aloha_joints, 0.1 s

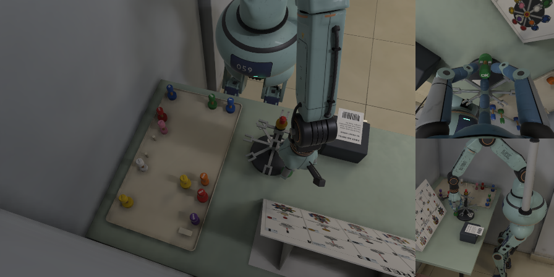R joints -25 39 107 -3 33 104, 414 203 875, -6 -2 -100, 24 -97 0, 28, tips 0 -22 147, 19 11 147, -19 11 146. Torso joints 313. Base. Camera 770 129 1677, -41 -20 -89, -32 95 -7
[-0.440, 0.676, 1.875, -0.049, 0.577, 1.810, 0.20, 0.000, -0.022, 0.147, 0.019, 0.011, 0.147, -0.019, 0.011, 0.146, 0.313, 0.000, 0.000, 0.000]

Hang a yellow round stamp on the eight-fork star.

[-0.450, 0.655, 1.827, -0.045, 0.645, 1.815, 0.20, 0.000, -0.023, 0.147, 0.019, 0.011, 0.147, -0.020, 0.011, 0.146, 0.313, 0.000, 0.000, 0.000]
